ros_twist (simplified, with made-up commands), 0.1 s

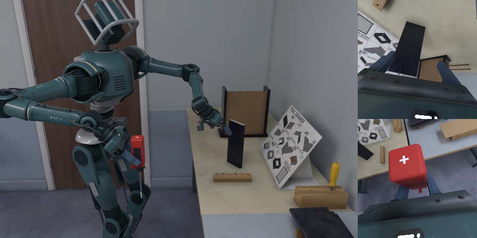R 391 -398 290, 68 25 -69, 34 -94 -1, 42. L 559 137 212, 36 53 -77, -85 52 -4, 110. Base. Camera 886 -1272 829, -34 87 -36, 93 36 -1

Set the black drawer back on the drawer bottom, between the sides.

right_twist: {linear: {x: 0.000, y: 0.000, z: 0.000}, angular: {x: 0.00, y: 0.00, z: 0.00}}
right_gripper: {position: 0.032}
left_twist: {linear: {x: 0.087, y: -0.029, z: -0.051}, angular: {x: 0.51, y: -0.09, z: -0.14}}
left_gripper: {position: 0.110}
cmd_vel: {linear: {x: 0.000, y: 0.000}, angular: {z: 0.00}}
